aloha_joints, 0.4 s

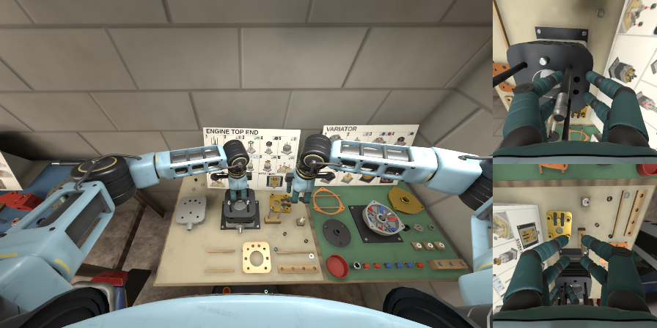R joints 83 52 -100 117 -101 78 66, 402 -173 1006, 0 0 -100, -100 -1 0, 17, tips 18 -16 131, 19 17 131, -19 16 131, -19 -16 131. L joints 69 20 -91 89 -109 81 73, 442 28 948, -1 -1 -100, 100 5 -1, 28, tips 19 23 131, 19 -21 131, -19 -22 131, -19 21 131. Torso joints 833. Base. Head 0 52. Camera 125 -1 1527, 62 0 -78, 0 -100 0
[1.197, 0.349, -1.589, 1.547, -1.910, 1.415, 1.272, 0.25, 0.019, 0.023, 0.131, 0.019, -0.021, 0.131, -0.019, -0.022, 0.131, -0.019, 0.021, 0.131, 1.456, 0.903, -1.752, 2.045, -1.764, 1.363, 1.160, 0.15, 0.018, -0.016, 0.131, 0.019, 0.017, 0.131, -0.019, 0.016, 0.131, -0.019, -0.016, 0.131, 0.833, 0.000, 0.000, 0.000, -0.001, 0.901]

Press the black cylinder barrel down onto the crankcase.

[1.200, 0.351, -1.589, 1.549, -1.907, 1.418, 1.272, 0.26, 0.019, 0.022, 0.131, 0.019, -0.022, 0.131, -0.019, -0.023, 0.132, -0.019, 0.022, 0.131, 1.458, 0.901, -1.751, 2.043, -1.760, 1.365, 1.158, 0.15, 0.018, -0.017, 0.131, 0.019, 0.017, 0.131, -0.019, 0.016, 0.131, -0.019, -0.016, 0.131, 0.832, 0.000, 0.000, 0.000, -0.001, 0.901]
